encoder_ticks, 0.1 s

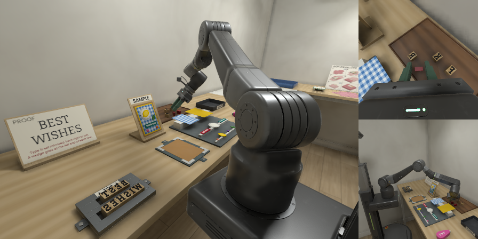R joints 29 73 35 41 79 74, 715 -260 53, 26 59 -77, 91 -41 0, 33. Torso joints 472. Base. Camera -80 370 380, 71 -60 -37, -64 -77 4
2381,2879,2449,2510,2949,2894,33,472,0,0,2048

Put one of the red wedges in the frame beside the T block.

2381,2889,2447,2511,2944,2888,33,472,0,0,2048
